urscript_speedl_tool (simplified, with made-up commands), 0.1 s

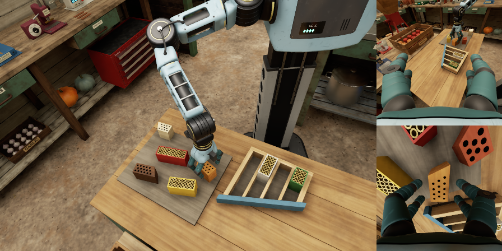R -30 746 435, 0 100 1, 76 0 65, 62, tips 19 -39 131, 19 39 131, -19 39 131, -19 -39 131. L 493 484 300, -93 36 -5, -1 12 99, 112, tips 19 66 131, 19 -66 131, -19 -66 131, -19 66 131. Base. Camera 824, -10 76 64, 99 13 0

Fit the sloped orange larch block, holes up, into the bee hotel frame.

right: speedl(in_tool([0.000, 0.001, 0.009, 0.00, 0.00, 0.00]), a=5)
right: rq_move(114)
right: set_thumb([0.000, 0.000, 0.000])
right: set_index([0.000, 0.000, 0.000])
right: set_middle([0.000, 0.000, 0.000])
right: set_ring([0.000, 0.000, 0.000])
left: speedl(in_tool([0.000, 0.000, 0.000, 0.00, 0.00, 0.00]), a=5)
left: rq_move(0)
left: set_thumb([0.000, 0.000, 0.000])
left: set_index([0.000, 0.000, 0.000])
left: set_middle([0.000, 0.000, 0.000])
left: set_ring([0.000, 0.000, 0.000])
set_base([0.000, 0.000, 0.00])
